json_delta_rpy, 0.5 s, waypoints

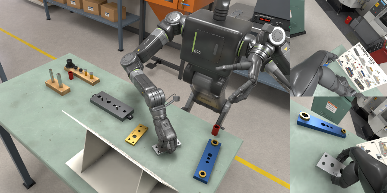R 491 78 17, 0 0 -100, 39 92 0, 44, tips 15 18 124, 23 76 125, 7 77 125, -10 40 63, -21 39 57. L 406 216 369, 56 -68 -47, -55 -73 40, 96, tips 15 12 123, 21 -106 124, 4 -106 125, -13 -107 122, -28 -104 102. Base. Camera 1087 369 816, -63 -45 -63, -61 79 5

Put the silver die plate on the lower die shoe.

{"right": {"position": {"x": 13.1, "y": -69.9, "z": 41.7}, "rotation": {"roll": 0.2, "pitch": -0.3, "yaw": -13.5}, "grip": 0.31, "thumb": {"thumb_x": 3.0, "thumb_y": 36.4, "thumb_z": -11.2}, "index": {"index_x": -1.0, "index_y": -19.4, "index_z": -4.0}, "middle": {"middle_x": -1.2, "middle_y": -19.3, "middle_z": -6.0}, "ring": {"ring_x": 0.1, "ring_y": 0.0, "ring_z": -5.0}, "little": {"little_x": 0.1, "little_y": 0.8, "little_z": -3.8}}, "left": {"position": {"x": -0.5, "y": -0.7, "z": 0.4}}, "base": {"forward": -0.1, "left": -0.1, "turn_left": 0.0}}
